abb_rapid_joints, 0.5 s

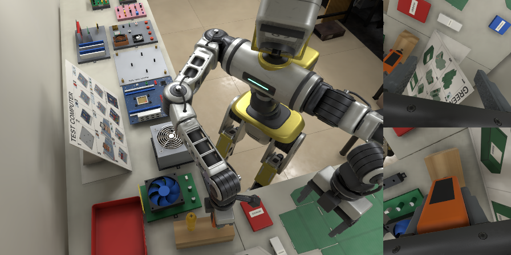R joints 92 -13 -95 57 -85 86 -68, 450 131 160, 0 0 -100, 66 75 0, 42. L joints 134 79 -103 119 108 -103 27, 349 333 333, 17 -4 -98, 26 97 0, 88. Torso joints 421. Base. Camera 726 275 996, -45 -41 -80, -66 75 -1
T_ROB_R: MoveAbsJ [92.5,-13.4,-95.4,57.4,-84.9,86.3,-68.3], vmax, fine, tool0;
T_ROB_R: g_MoveTo 41.9;
T_ROB_L: MoveAbsJ [133.8,78.9,-103.0,118.8,107.7,-103.0,26.7], vmax, fine, tool0;
T_ROB_L: g_MoveTo 88.0;
Set_torso [420.7];
Set_base [0.0,0.0,0.0];

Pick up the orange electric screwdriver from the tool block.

T_ROB_R: MoveAbsJ [97.6,-13.5,-91.8,56.6,-82.1,91.0,-68.8], vmax, fine, tool0;
T_ROB_R: g_MoveTo 32.1;
T_ROB_L: MoveAbsJ [133.7,78.9,-103.1,118.7,107.6,-102.9,26.6], vmax, fine, tool0;
